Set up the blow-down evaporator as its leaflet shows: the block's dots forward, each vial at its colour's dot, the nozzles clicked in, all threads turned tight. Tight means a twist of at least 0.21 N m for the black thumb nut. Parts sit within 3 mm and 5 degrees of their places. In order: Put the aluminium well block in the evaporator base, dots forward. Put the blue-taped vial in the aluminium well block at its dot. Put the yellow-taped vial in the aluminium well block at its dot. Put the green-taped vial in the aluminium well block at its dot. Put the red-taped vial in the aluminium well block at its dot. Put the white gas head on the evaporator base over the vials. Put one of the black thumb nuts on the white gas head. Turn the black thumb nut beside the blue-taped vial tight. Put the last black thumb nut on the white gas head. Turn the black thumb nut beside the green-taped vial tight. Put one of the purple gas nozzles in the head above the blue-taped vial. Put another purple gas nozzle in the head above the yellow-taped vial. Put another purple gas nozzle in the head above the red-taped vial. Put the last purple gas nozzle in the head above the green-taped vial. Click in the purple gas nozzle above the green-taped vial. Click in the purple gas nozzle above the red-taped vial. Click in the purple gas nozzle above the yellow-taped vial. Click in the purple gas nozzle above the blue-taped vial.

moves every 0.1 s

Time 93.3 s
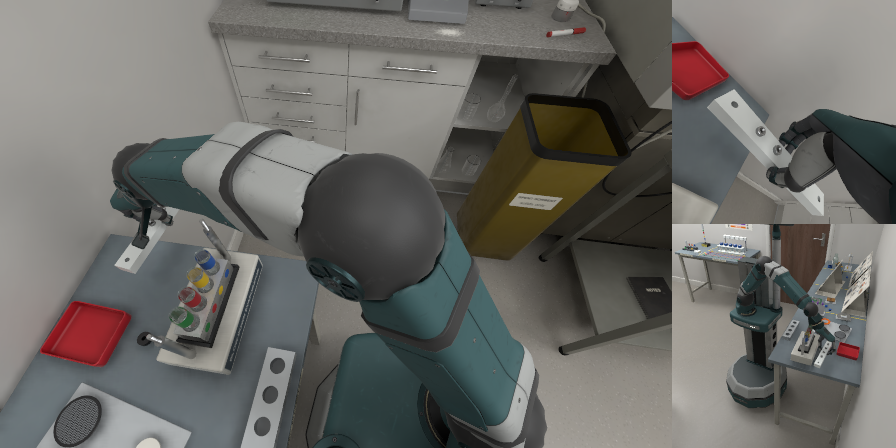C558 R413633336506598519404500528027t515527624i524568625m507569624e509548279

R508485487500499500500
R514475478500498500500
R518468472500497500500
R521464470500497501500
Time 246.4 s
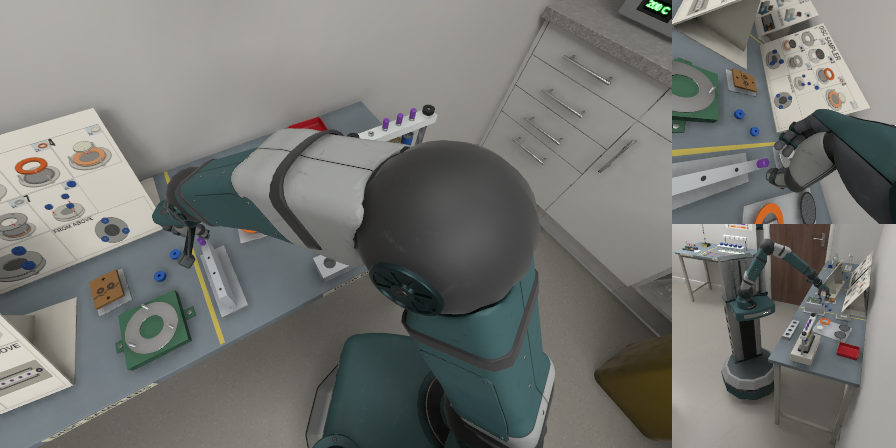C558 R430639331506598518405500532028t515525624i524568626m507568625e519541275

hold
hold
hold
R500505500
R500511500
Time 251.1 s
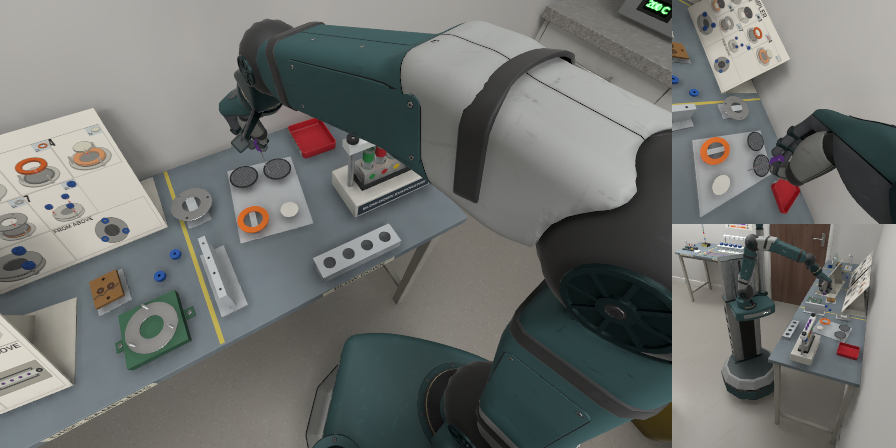C558 R469601359511598514422500562006t514535624i524556625m506557625e541533268

R547478520500510499500
R548478519500510500500
R549481518500511500500
R550484519500511500500
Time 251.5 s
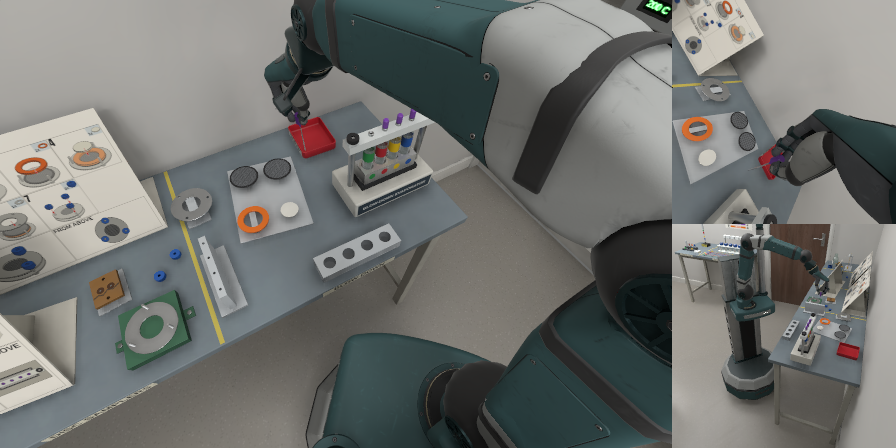C558 R488593366513598512432500573006t514535624i524556625m506557625e546532264

R551490520500511499500
R552495522500511499500
R552501522500512500500
R550505522500512500500
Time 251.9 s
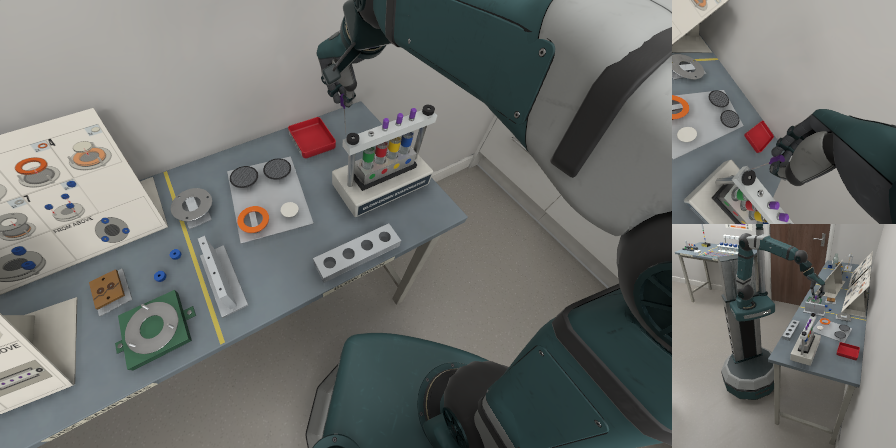C558 R508590375515598510445500584006t514535624i524556625m506557625e549532264

R544508520500510500500
R536509516500508499500
R525507511501505499500
R515504506
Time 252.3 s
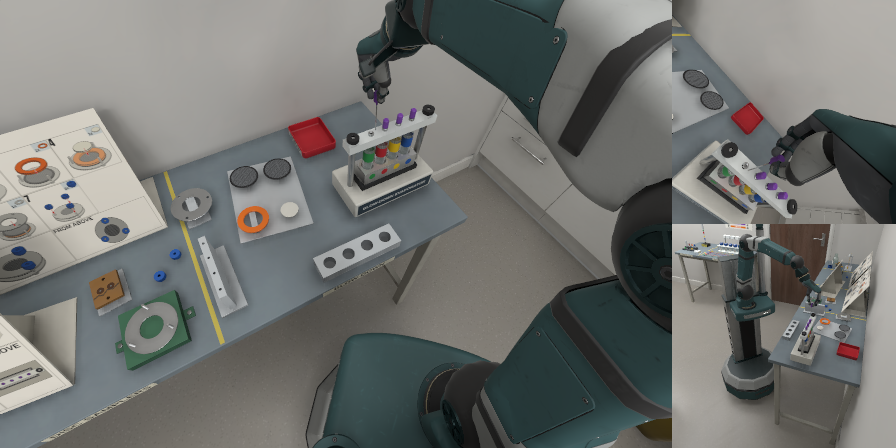C558 R523593381517598508456500590006t514535624i524556625m506557625e549532267

R507501502500501500500
R503500501
R501500501500500500500
R501500500
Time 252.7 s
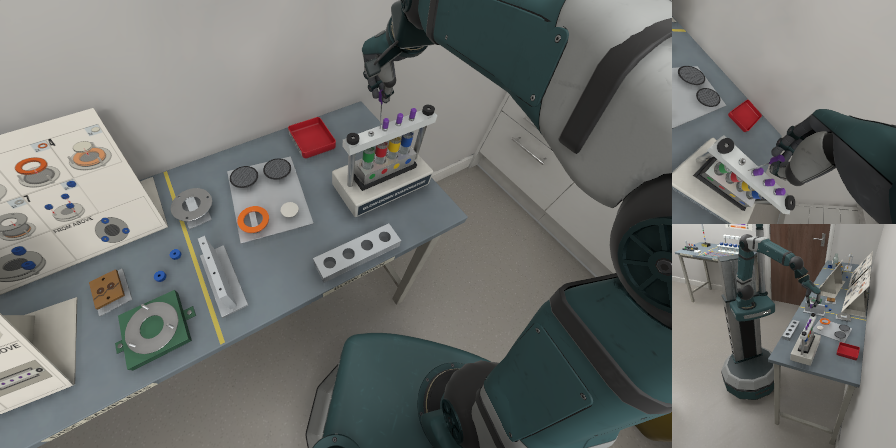C558 R524594382517598508457500590006t514535624i524556625m506557625e550532268

hold
hold
hold
R498501501501502502500
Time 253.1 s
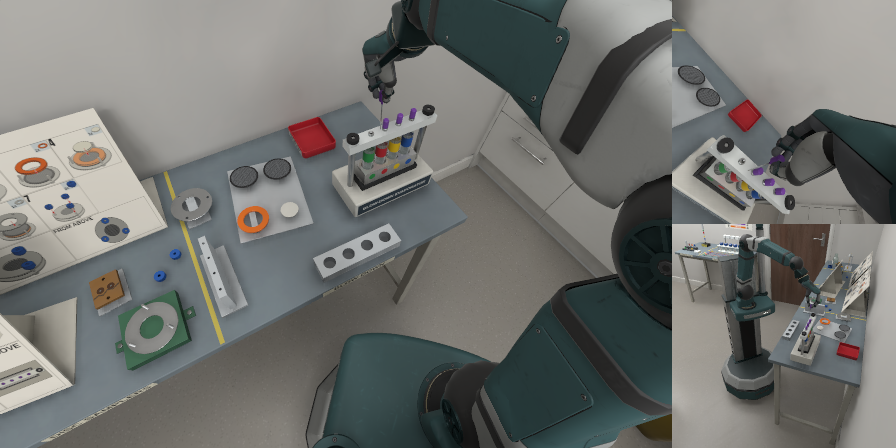C558 R525594382517598508457500590006t514535624i524556625m506557625e550532267

R495503501502503504500
R494504501502504505500
R494504501502504505500
R496506501
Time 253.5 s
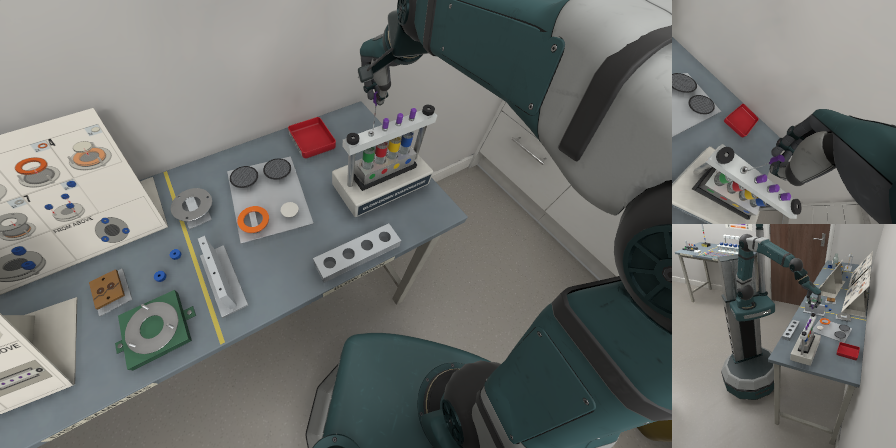C558 R522595383511599510462495592006t514535624i524556625m506557625e550532267

R499508500
R500508500
R500507500
hold
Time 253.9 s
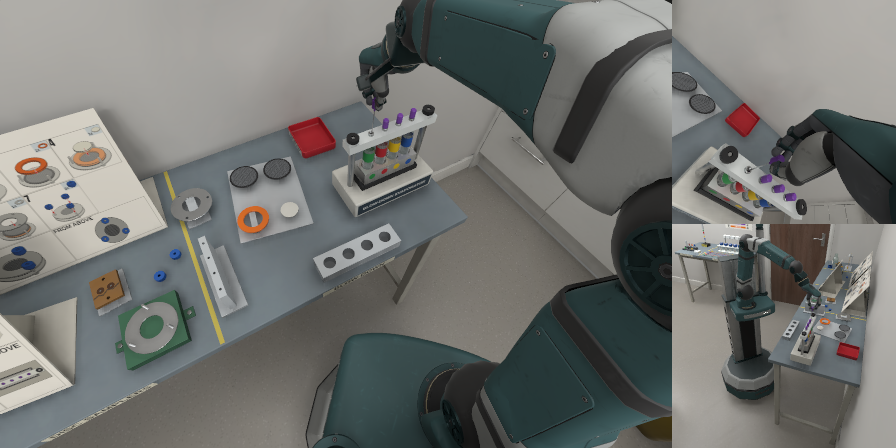C558 R522599383511599510462495592006t514535624i524556625m506557625e550532267

hold
R500500500
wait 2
R500506500
R499512500
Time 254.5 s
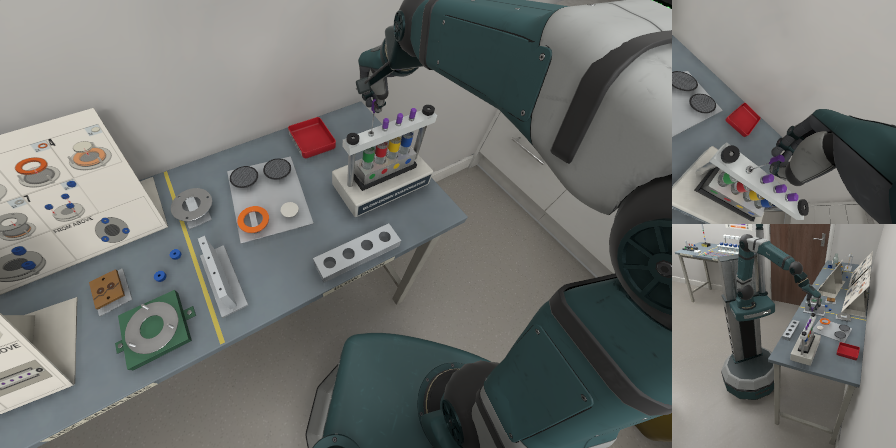C558 R522600383511599510462495592006t514535624i524556625m506557625e549532267

R499517500
R500520500
R500522499
R500521500
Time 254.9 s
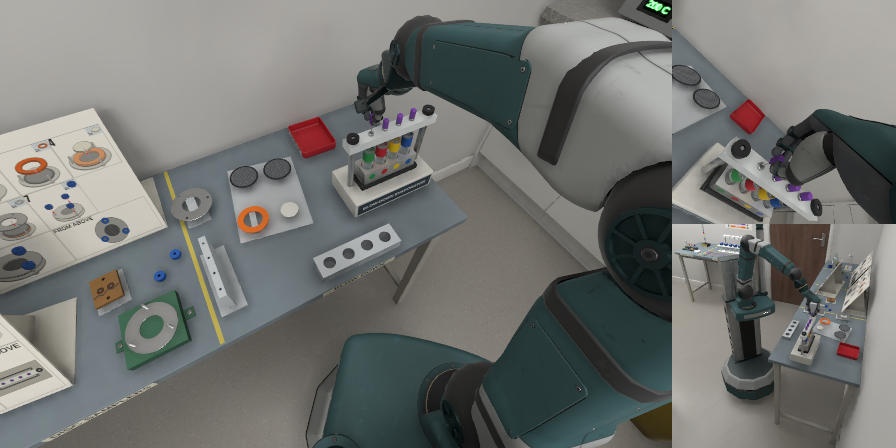C558 R521609383511599510462495592006t514535624i524556625m506557625e549532269

R500519500
R500516500
R500509500
hold
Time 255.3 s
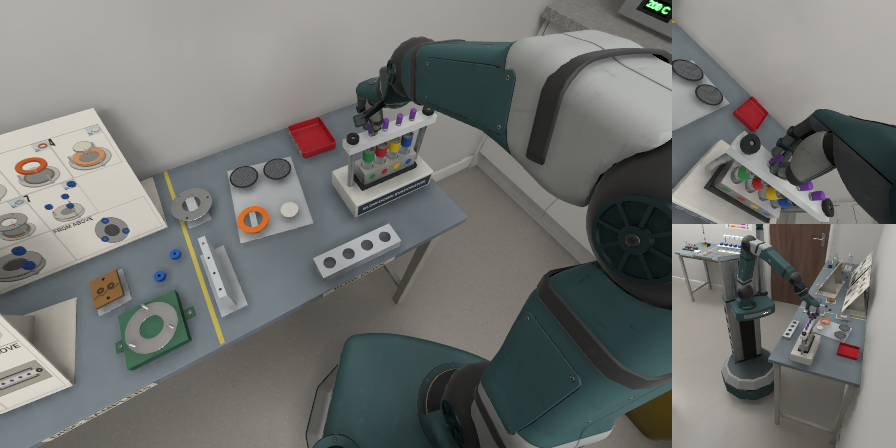C558 R521614383511599510462495592006t514535624i524555625m506557625e549533271

hold
hold
Rt501503499i499497499m500499500
Rt501500500i500500501m500499500
Rt500498500i500502500m500502500
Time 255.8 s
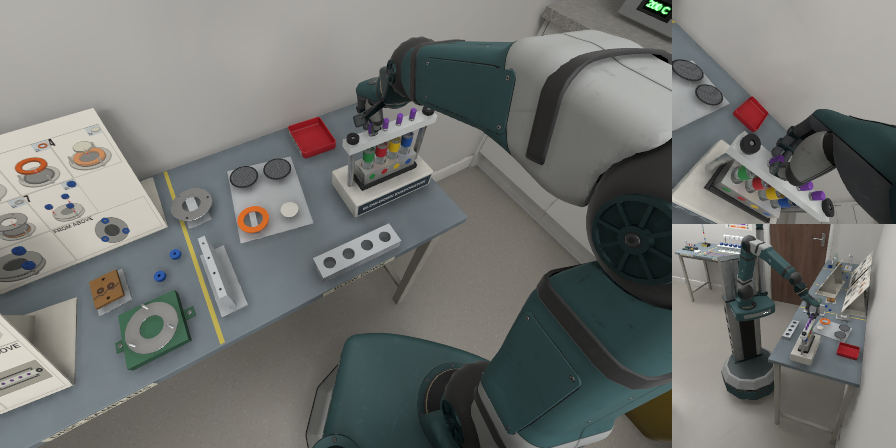C558 R521614383511599510462495592007t514535624i524556626m506557625e549533271

Rt500496500i500504500m500505500
Rt500492500i501512500m500510500
Rt501492500i500511499m500509500
Rt501496500i500507499
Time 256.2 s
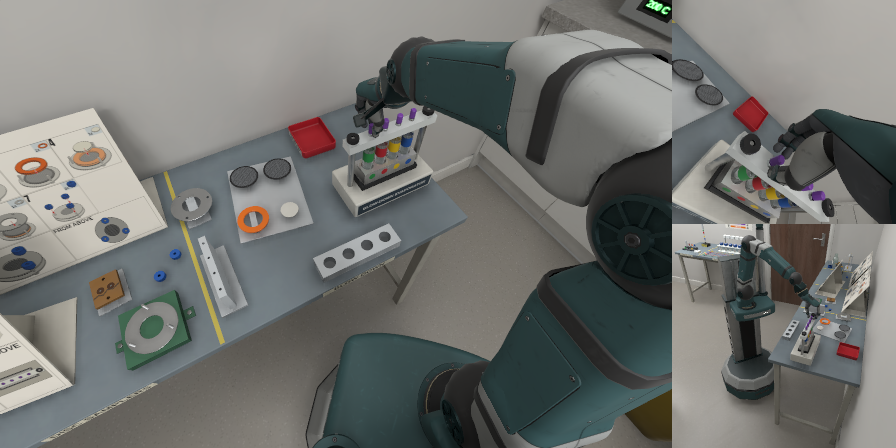C558 R521614383511599510462495592023t514528624i524566625m506566625e549533271

Ri500502500
R500496500
R500488500
R501484500499501501500
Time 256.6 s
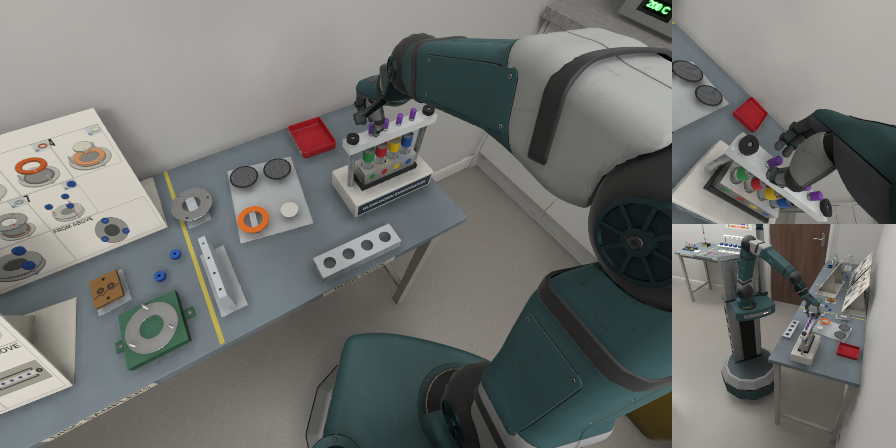C558 R521612383511599510462495592026t515527624i524568625m506568625e549533271

R501485500497503502500
R501490501496504502500
R501494501495504502500
R501498500496504502500
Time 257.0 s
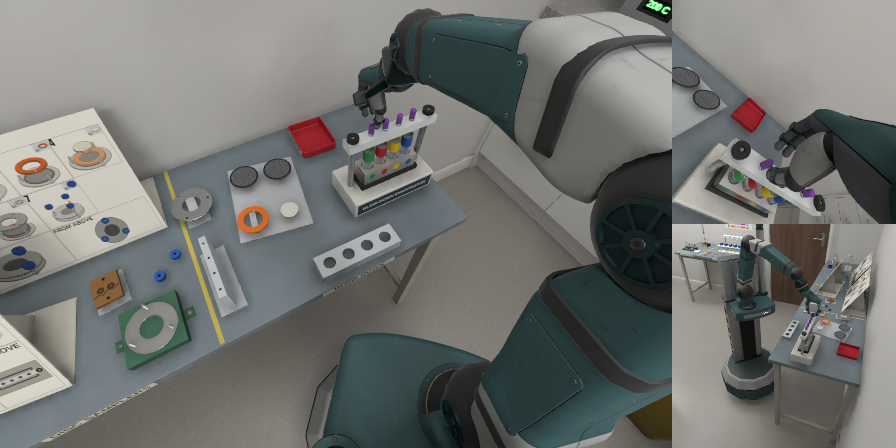C558 R522608383508600504467499594026t515527624i524568625m506568625e549533271

hold
R500500500
hold
Rt500504500i500495500m500496500
hold
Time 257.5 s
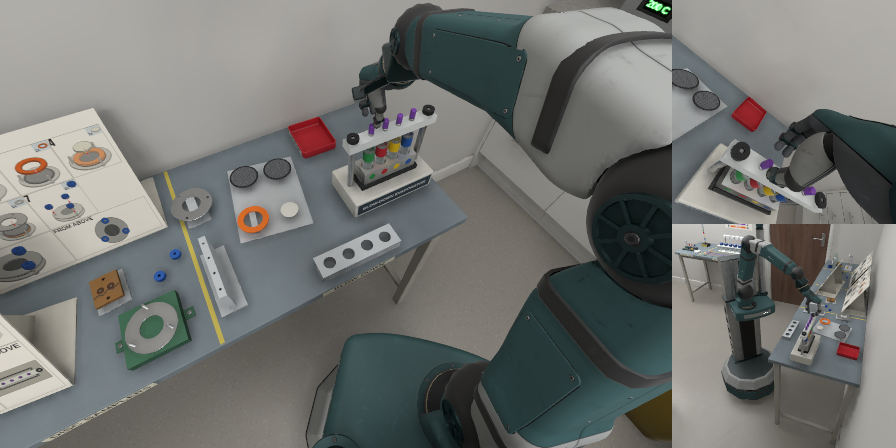C558 R522607383507600502469500595025t515527624i524567625m506567625e549533271

Rt500504501i500494500m500496501
Rt500503501i500494500m500496501
Rt500504500i500494500m500495500
Rt500506500i500494500m500494500
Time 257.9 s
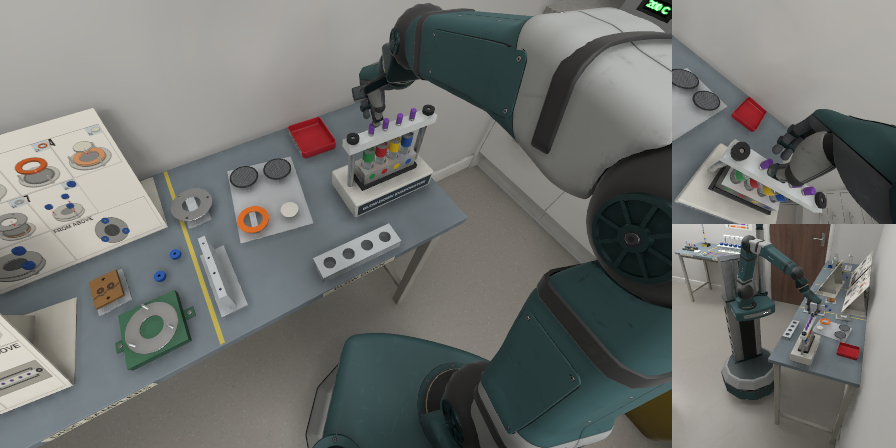C558 R522607383507600502469500595013t515532625i524559626m506561626e549533271

Rt500506500i500494500m500494500
Rt500505500i500494500m500495500
Rt500506500i499495500m500494500
Rt500506500m500494500
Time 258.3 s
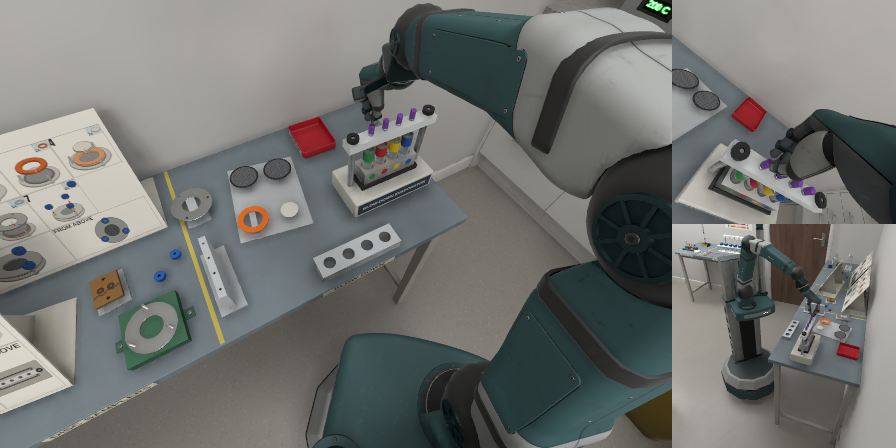C558 R522607383507600502469500595000t515538625i524552626m506554626e549533271

R500503500t500506498i499496498m500497498
R500509500t501517493i498491496m499492495
R500515500t502519492i498491496m499492495
R500518500t501512496i498494498m499494498
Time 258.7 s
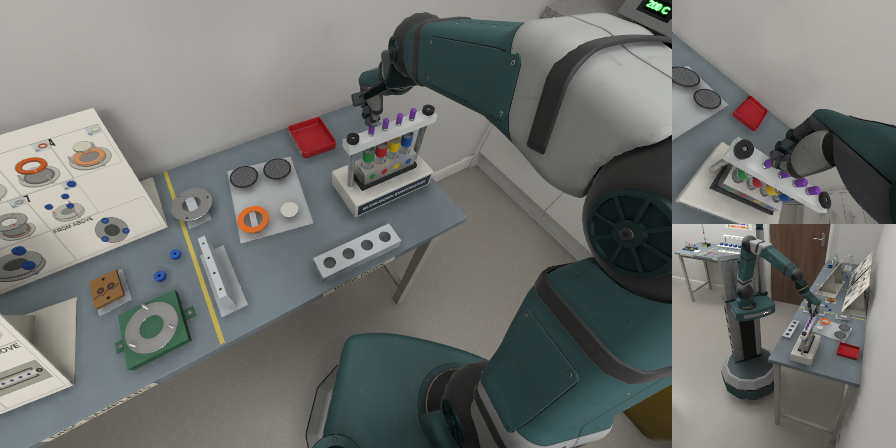C558 R522611383507600502469500595000t515544624i524550625m506550624e548533272

R500518500t501503499i499497499m500499500
R500523500t501505499i499495499
R501526500
Rm500499501
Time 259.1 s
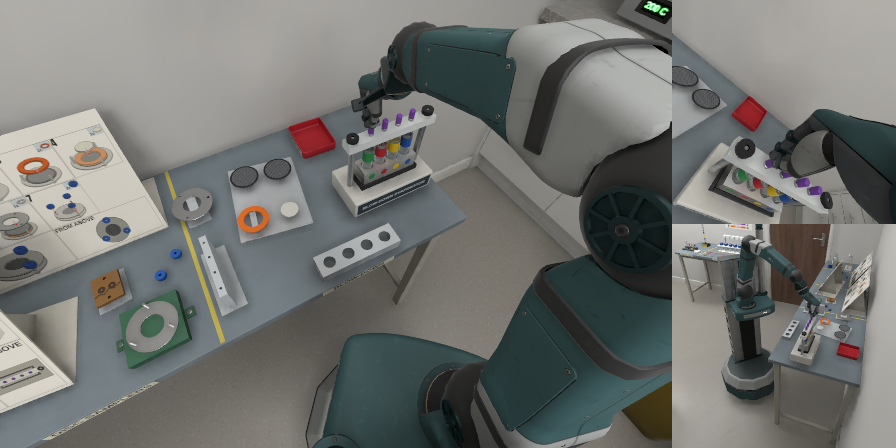C558 R521612384507600505469498595000t515544624i525550626m506550623e548533274

Rt501506498i498495498m500498501
Rt501507497i498494498m500497500
hold
R500521501t501510497i497494498m500496500
R500512500
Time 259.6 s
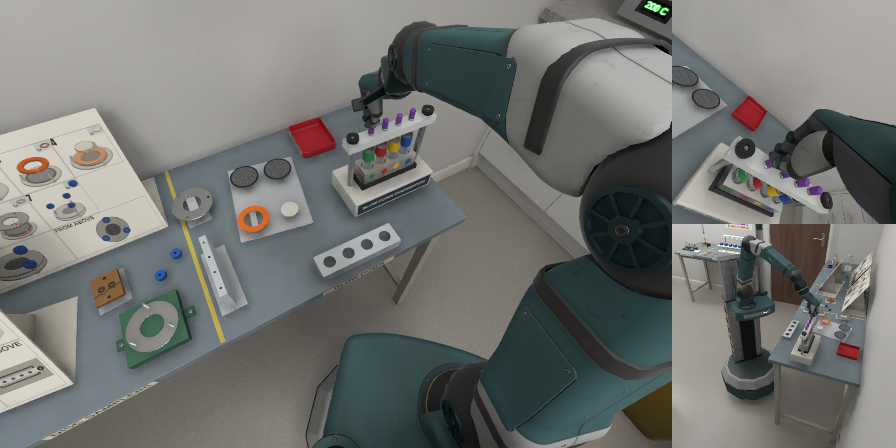C558 R522611384507600504469498595000t515543623i524549625m506550623e548533274

R503502502t501512496i497493497
R510492505499502500500t501511496i498494497
R517489509500504500500t501507497i499497498m500498499
R521495510500505500500
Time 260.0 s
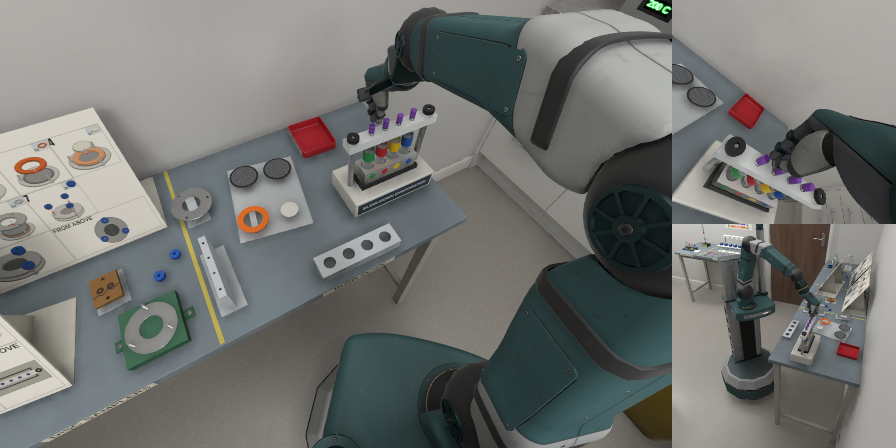C558 R525608385508600502471500596000t515544624i524549625m507550625e549533273

R516507509500504500500t501510496i498495498m499496498
R509517505t501511496m499495498
R504520501t501512496i498494498
R501523499t501510497i498493498
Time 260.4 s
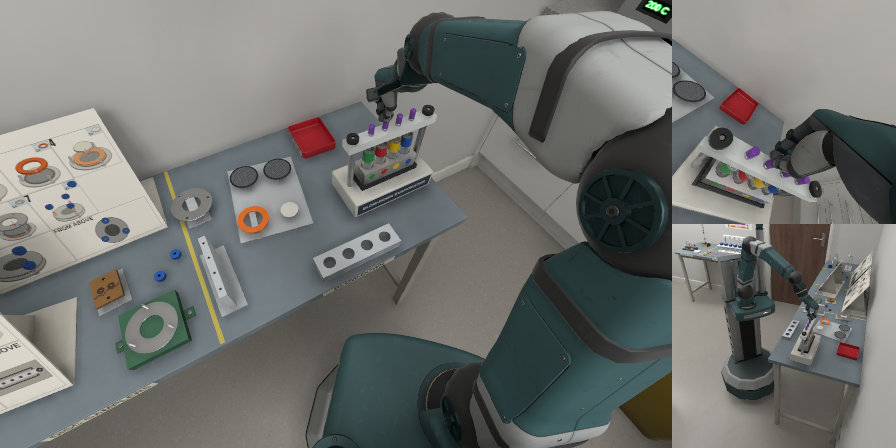C558 R529611388507600503475499597000t515544624i524550625m506549624e549534276

R501526500t501505499i499495499m500499500
hold
hold
R501526501
hold
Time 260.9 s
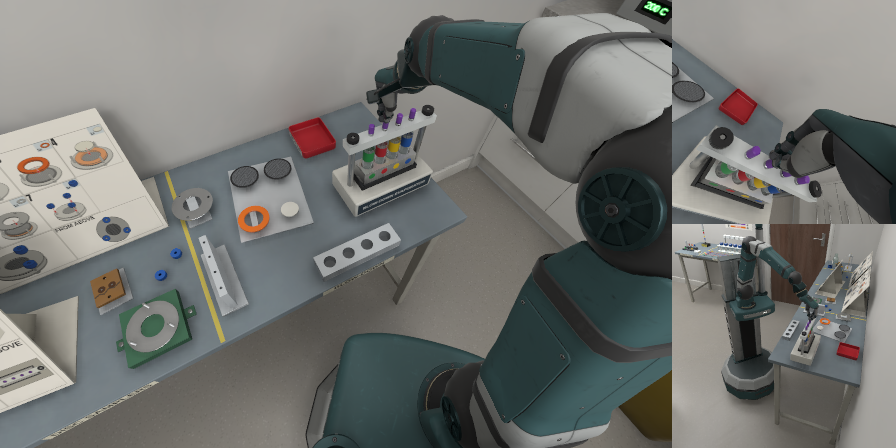C558 R529611388507600504475498597000t515544624i524549625m506550624e549534277

R501522501
R501513501
R505503503498501500500
R511492506499502500500
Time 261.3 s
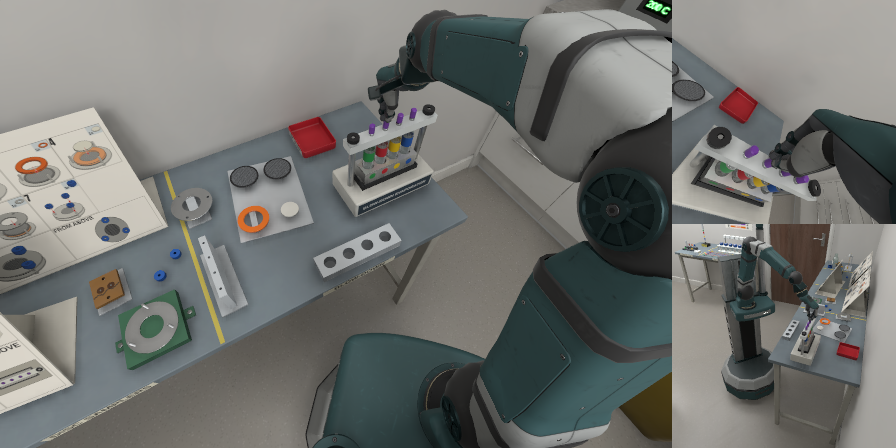C558 R531610388508600502476500597000t515543624i524549625m506550625e550534275

R517489509500503500500t500503499i499497499m500499500
R520495510500504500500i499499499
R517508508500504500500t501505498m500498499
R510518504t501506498
